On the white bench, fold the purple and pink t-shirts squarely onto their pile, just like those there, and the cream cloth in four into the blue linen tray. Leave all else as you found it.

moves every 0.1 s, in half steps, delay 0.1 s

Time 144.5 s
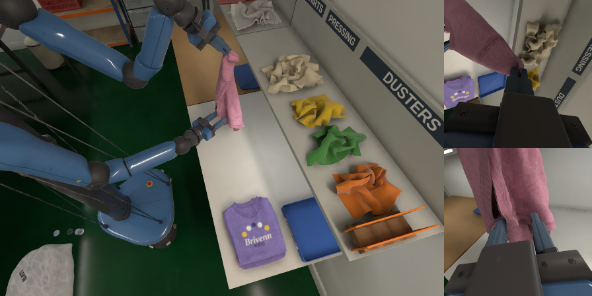C559 R490690405569511571572500430043e382666324 L498613411565575514572433519003e413633409

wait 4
R499500504500500500486
R498500508500500500472
R500500510
R501500513500500500460
R500500515500500500460
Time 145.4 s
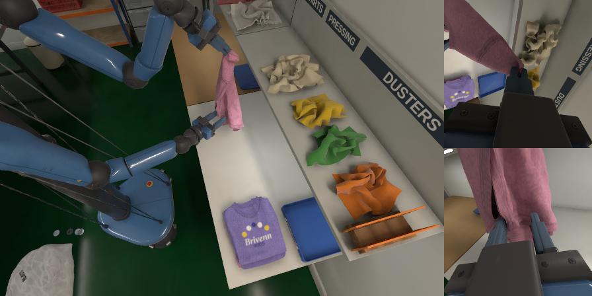C559 R490690407569511571572500430043e383666325 L498613411565575514572433519003e413633409

R500502515500500500467
R501502513
R502500507
R501498502
hold
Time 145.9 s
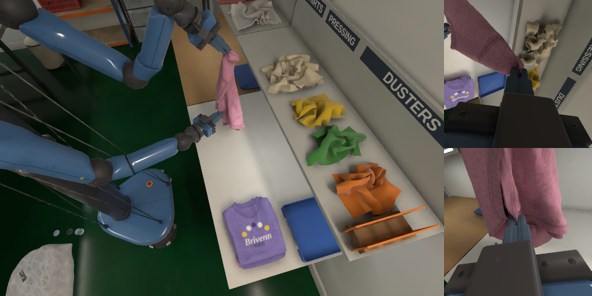C559 R491691410569511571572500430003e384665326 L498613411565575514572433519003e413633409

hold
R500500500
hold
hold
hold
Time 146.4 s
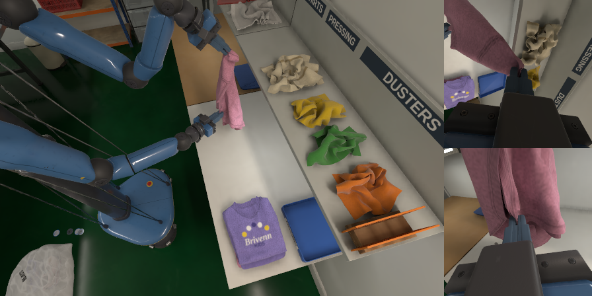C559 R491691410569511571572500430003e385665327 L498613411565575514572433519003e413633409

hold
hold
hold
hold
hold
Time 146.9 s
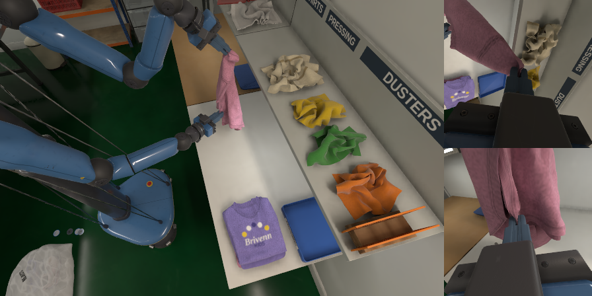C559 R491691410569511571572500430003e385665327 L498613411565575514572433519003e413633409

hold
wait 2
R496496493496500499500 L499500504504506499500
R492494484490502498500 L498502508510510500500
R487492476488502499500 L495504511514514501500
R486488472486504499500 L493504513518518502500
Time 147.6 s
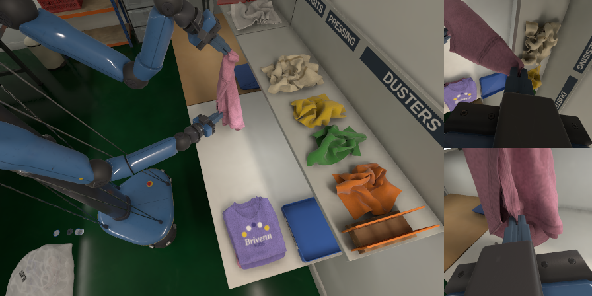C559 R490690408570513571571497430003e383666325 L498613412566574514573433513003e412634410

R485486468484504498500 L492504515520520503500
R486486466482504498500 L493506519522522503500
R486484466480504497500 L493506519522524503500
R488484466480506497500 L494506517522526503500
R490484467480506499500 L494504517524526504500
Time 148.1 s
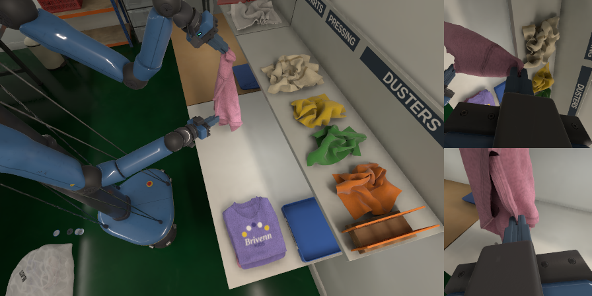C559 R487687401572522566569486429003e375668320 L497615416566573515575435488003e410637412

R491482469480504499500 L494504517524524504500
R493482469480504497500 L494504515524524502500
R495480470480504497500 L494502515524526502500
R497480472480504497500 L492502517524524504500
R502480476480504497500 L492502517524524504500
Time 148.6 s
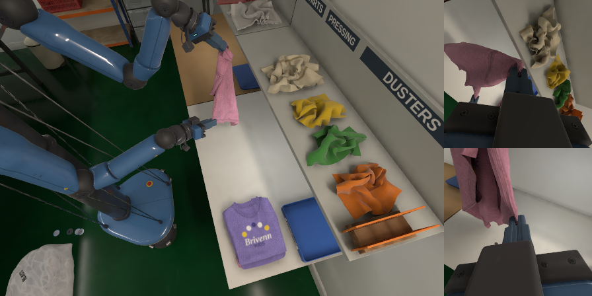C559 R484681391575534557566470431003e371668317 L495616421569571515568444453003e408639415

R503478478480502497500 L492500515524524504500
R505476479483500496500 L494498515524524504500
R505476479484498496500 L492498515524522504500
R505476479484498496500 L492498515526522502500
R503474478483498496500 L492500515526522502500
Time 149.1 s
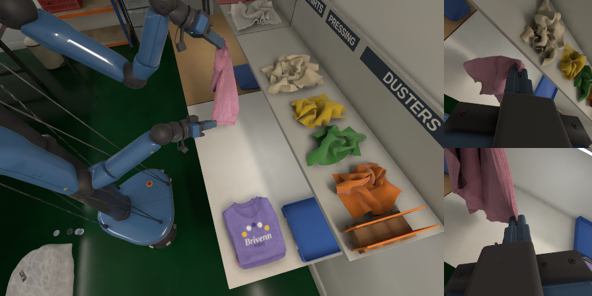C559 R485675384577541549564457436003e371668317 L493617426570570515556460428003e407641417

R503472478482498498500 L490500514524522504500
R505472481482498498500 L490498514524524504500
R505472481483498496500 L490498514526524502500
R505470481484498496500 L490498514526522502500
R504468483484498496500 L491500512524522504500
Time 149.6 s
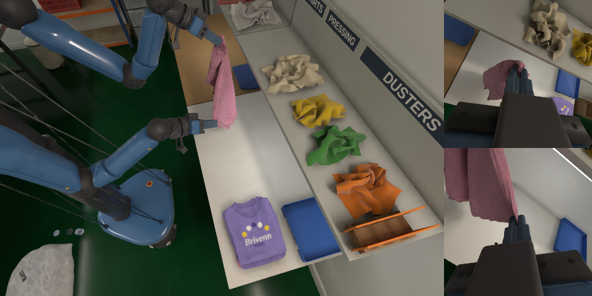C559 R486668378577546544563445446003e373668318 L491616430571568516539481410003e405643419

R504468483483498496500 L491500512524524504500
R504468483482498498500 L489498512526524502500
R504468484484498498500 L491498512526522502500
R501468486484498496500 L491500512524522504500
R501468488483498496500 L491500510524522504500
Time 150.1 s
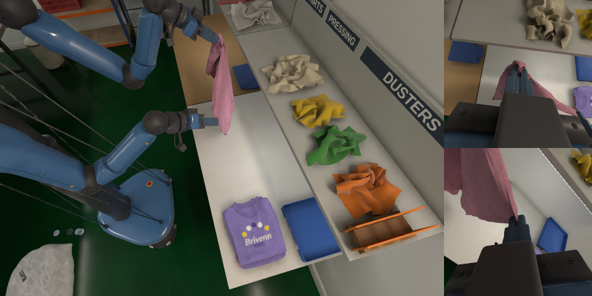C559 R487659373578551538563436457003e378667320 L489616433573566517518505402003e402645421

R503466488483498496500 L492498508526522504500
R502468490484498496500 L492498508526524502500
R502466490484496496500 L491500510526522502500
R502466492484496496500 L491500510526520504500
R504466493484496496500 L492498508526520504500
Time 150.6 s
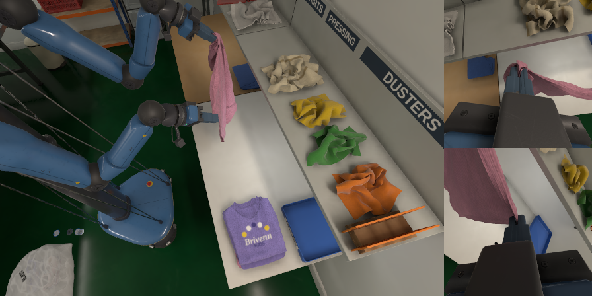C559 R487650370579553531562427469003e383666323 L486617436575564516496530405003e400647423

R506466493484496496500 L490498508526522502500
R508464494484496496500 L492500508528522503500
R508464494484496496500 L492500508528520503500
R510464494484496496500 L492498508526520502500
R510462494486496497500 L492498506526520504500
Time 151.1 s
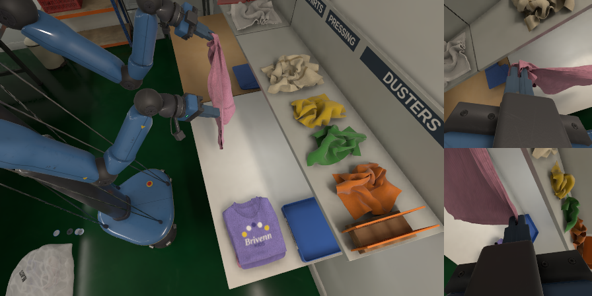C559 R489641368579555526560422483003e391663327 L484617438577562518476553418003e398649424

R509462496486496497500 L492500506528520505500
R511462497484496496500 L492500506528520503500
R511462497484496496500 L492498506526522502500
R511462499486496497500 L492498506526522504500
R513460499484496496500 L490500506526520504500
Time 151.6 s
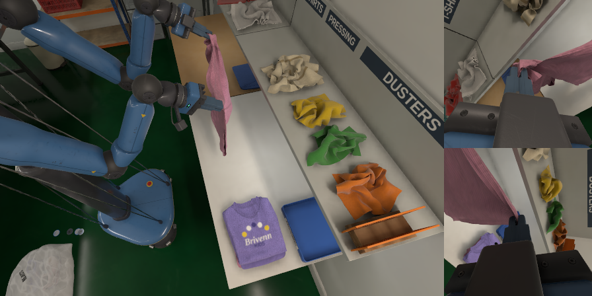C559 R492632367580556522558419495003e400659331 L482617440578560518462569438003e396650425

R512462501484496496500 L492500506526518502500
R510466500488496497500 L493498504524518502500
R508470500490496498500 L493498502520516503500
R506476500492498498500 L496498501514512501500
R502486500494498499500 L498500501508506500500
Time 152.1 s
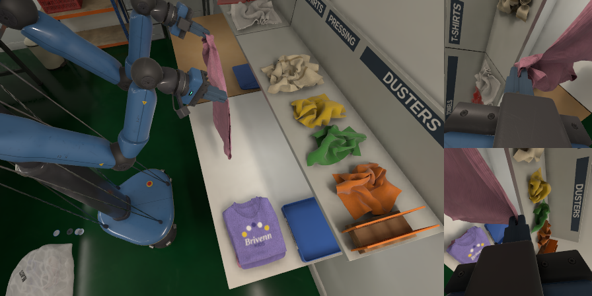C559 R495622367581556518556417508003e408654336 L480616442580558517450579465003e394652426

L498500501504502501500
hold
hold
L500498498
hold
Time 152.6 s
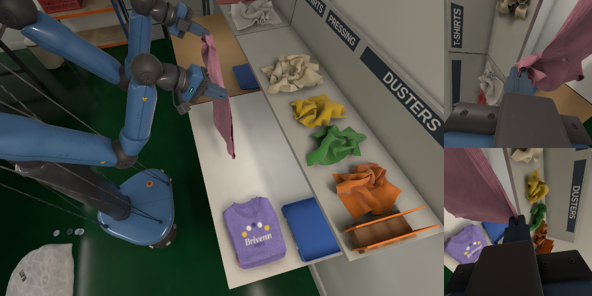C559 R496619367581556517555417512003e409653337 L480617442580558517448580471003e393652426

hold
hold
hold
hold
hold
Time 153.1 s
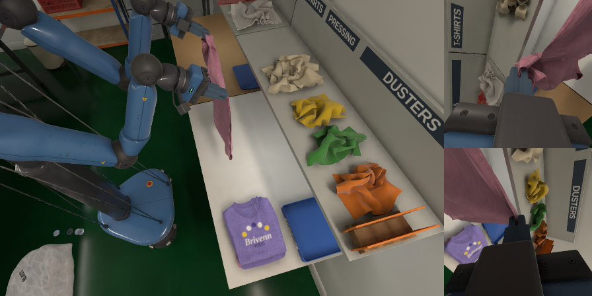C559 R496619367581556517555417512003e409653337 L480616442580558517448580471003e394652426

hold
hold
R500498500
hold
hold
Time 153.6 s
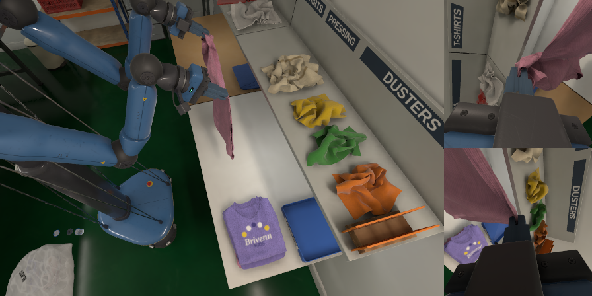C559 R496619367581556517555417512003e409653337 L480616442580558517448580471003e394652426

hold
hold
hold
hold
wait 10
B496504500
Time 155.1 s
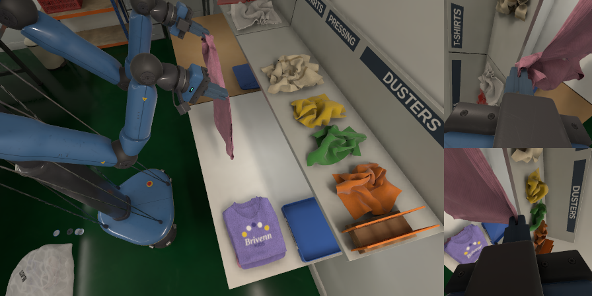C559 R496619367581556517555417512003e409653337 L480616442580558517448580471003e394652426

B491511500
B484520500
B479527500
B475532499
B474534499
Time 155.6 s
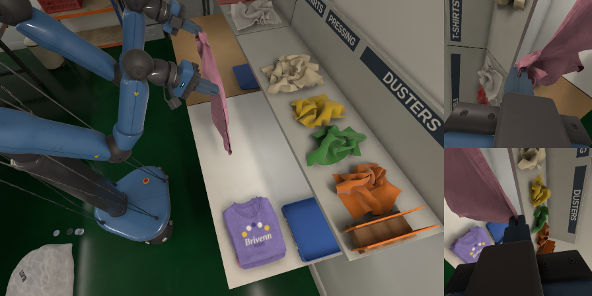C559 R487619374581556517555417512003e401653343 L471617449580558517448580471003e386652433

B473534500
B475532500
B479527499
B485520499
B491512500
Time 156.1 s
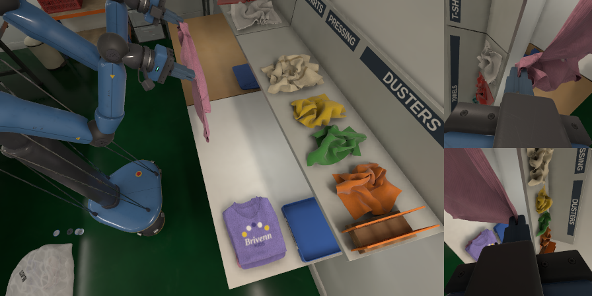C559 R469619390581556517555417512003e384653358 L453616464580557517448581471003e369652447

hold
hold
hold
hold
hold
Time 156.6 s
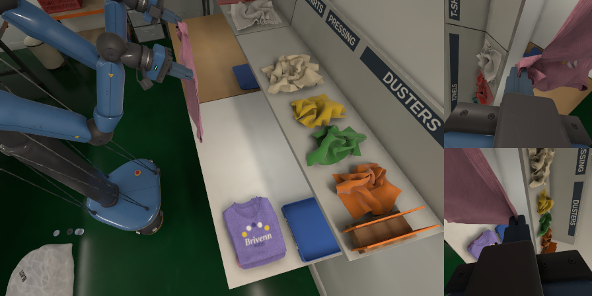C559 R469619390581556517555417512003e381653360 L453617465580558517448580471003e366652450

hold
hold
hold
hold
hold
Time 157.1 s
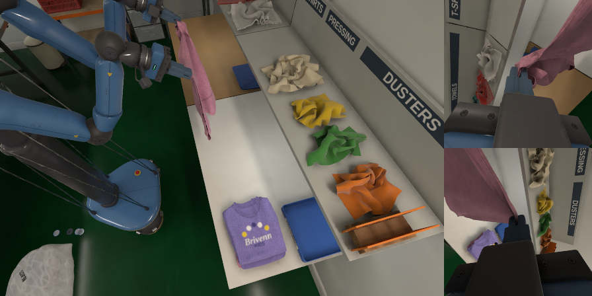C559 R468619391581556517555417512003e381653360 L452616466580558517448580471003e366652450

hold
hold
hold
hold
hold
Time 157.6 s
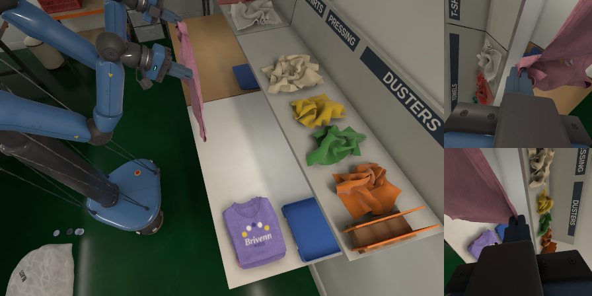C559 R468619391581556517555417512003e381653360 L452616465580558517448580471003e366652450

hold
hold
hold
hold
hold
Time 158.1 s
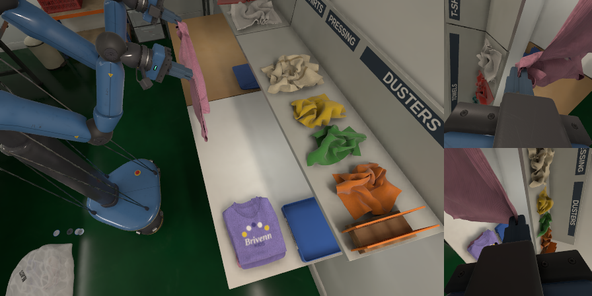C559 R468619390581556517555417512003e381653360 L453616465580558517448580471003e366652450

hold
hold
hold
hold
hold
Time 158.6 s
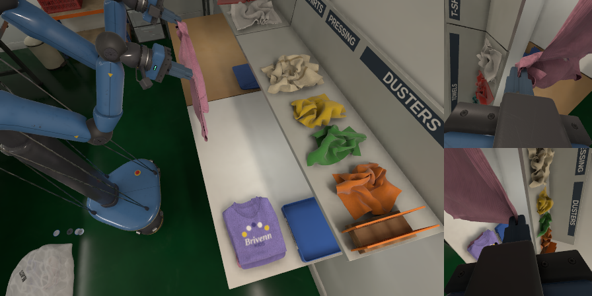C559 R468619391581556517555417512003e381653360 L452616465580558517448580471003e366652450

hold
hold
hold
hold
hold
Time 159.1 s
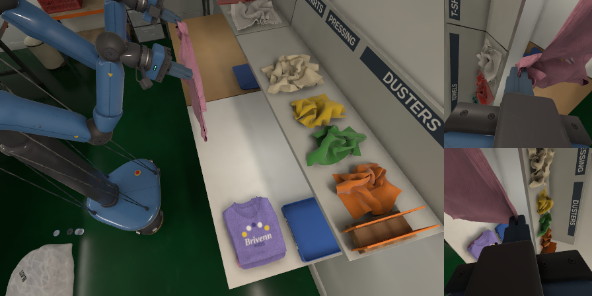C559 R468619391581556517555417512003e381653360 L452616465580558517448580471003e366652450

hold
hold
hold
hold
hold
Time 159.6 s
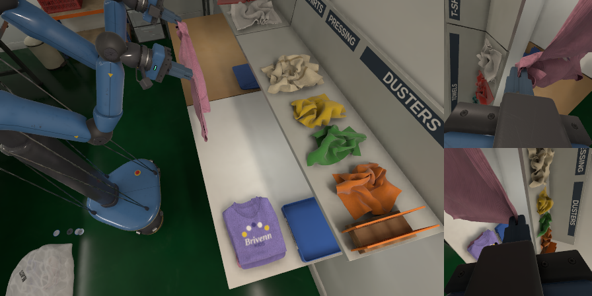C559 R468619391581556517555417512003e381653360 L452616465580558517448580471003e366652450

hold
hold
R486500507 L486498507
R470500513 L469500517502502500500
R455502522500500502500 L452502525504504501500
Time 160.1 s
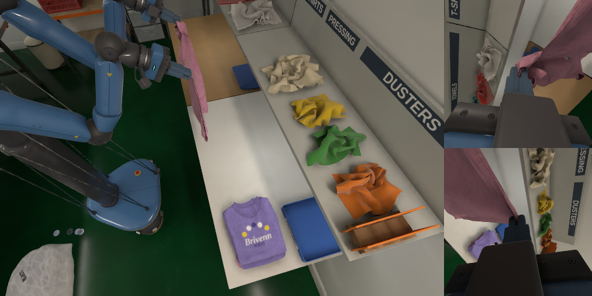C559 R466619392581556517555417512003e381653361 L451616466580558517448580471003e365652450

R446502528 L442504533505504503500
R444506527500500502500 L444506534505504503500
R449510524499500504500 L450510529505504503500
R458512518 L457512522506504501500
R466516514499500504500 L463516517503504503500
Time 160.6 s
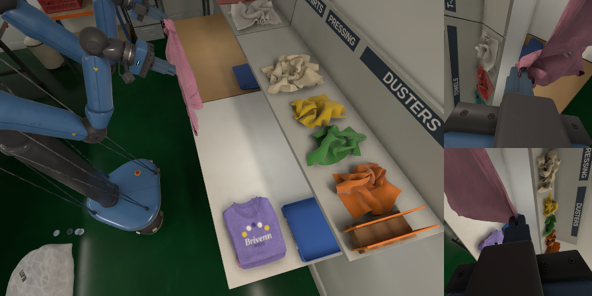C559 R452621399580558517557418512003e373656364 L436618475579558517445581478003e358656455

R470522513499500506500 L468520513502502507500
R472530512498500510500 L472526512500500508500
R475542510498500510500 L475538510498500510500
R475554508498500510500 L475550508497500512500
R478562507497500512500 L477556509497500512500
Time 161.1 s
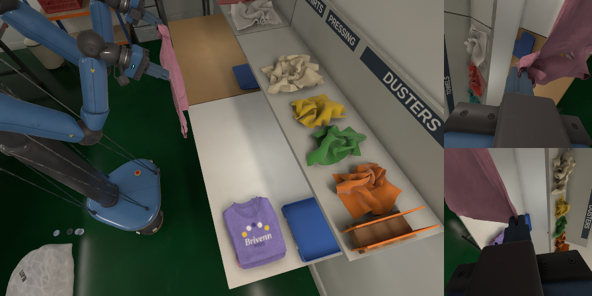C559 R444630402576564516562423513003e367658364 L428627478575564516440577478003e351660456

R482566506497498512500 L480558505497500512500
R486568505497498512500 L486560505499500512500
R491566504497500512500 L491560502500500510500
R496562501498500510500 L496558499498500510500
R499560498498500510500 L500554498498500510500
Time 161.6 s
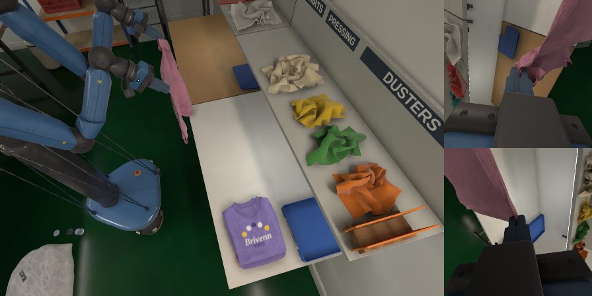C559 R441648404568572514570430515003e359663358 L424644480568572515432569477003e340664453

R501558496498500510500 L503552497498500508500
R501556494500500508500 L503554495498500508500
R505556489498500508500 L506554491498500510500
R507554487498500508500 L509552490498500510500
R509552488498500508500 L513550489498500508500
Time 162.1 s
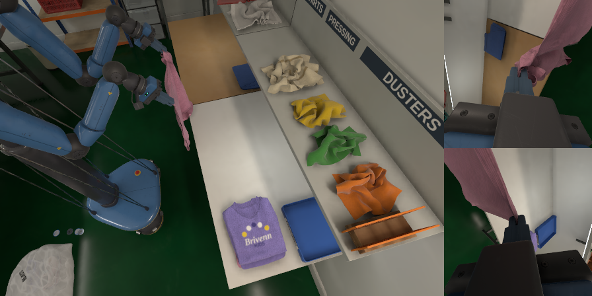C559 R441665402562577513576437516003e355665353 L426659478562578513426563475003e334666450

R511546488498500508500 L513544489499500506500
R509536490499500506500 L511534490499500506500
R506524491499500504500 L508524494
R503512497 L505512497500500502500
hold
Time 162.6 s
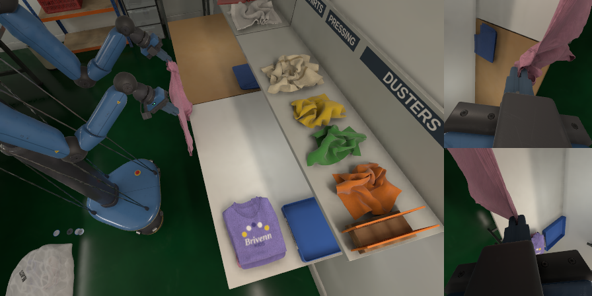C559 R444675399558581512579441517003e354666350 L429669476557581512423559475003e332666448

hold
hold
hold
hold
hold
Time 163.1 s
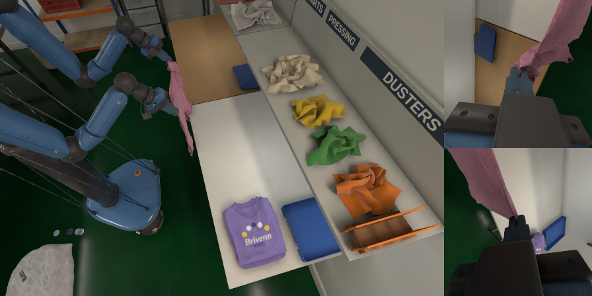C559 R444675399558581512579441517003e354666350 L429669476557581512423558475003e332666448

R500498500
hold
hold
R500500500
hold
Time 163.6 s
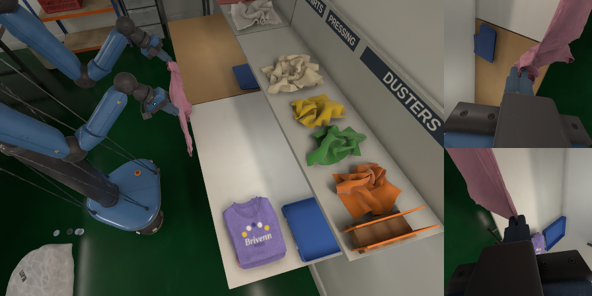C559 R444675399558581512579441517003e354666350 L429669476557581512423558475003e332666448

hold
hold
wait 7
R493508494500500502500 L495508497
R488518489499500504500 L488518489500500502500
R482526481499500504500 L482526481499500504500
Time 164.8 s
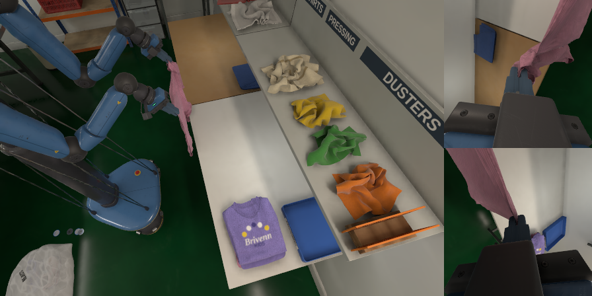C559 R444676399557581512579442517003e353666350 L429670476557581512423558475003e332667448

R479532476499500506500 L477534476499500506500
R480536472499500506500 L480536472499500506500
R484536471499500506500 L486536472499500506500
R493534471 L493534471499500506500
R497534470499500504500 L497534472499500506500
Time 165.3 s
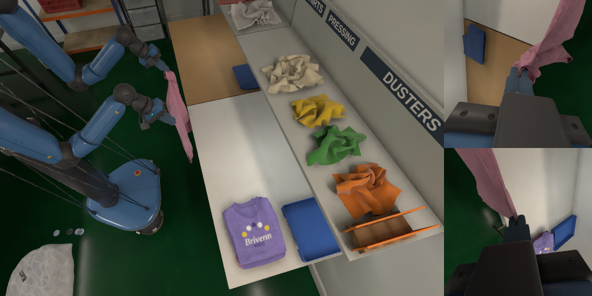C559 R439685393553584511582446517003e347667345 L424679469553584511420554474003e325668445

R501532469499500504500 L499532469
R502532467499500504500 L502530467499502504500
R502530466 L502530466
R503530464500500502500 L505530464500500502500
R505526464500500502500 L505526464500500502500
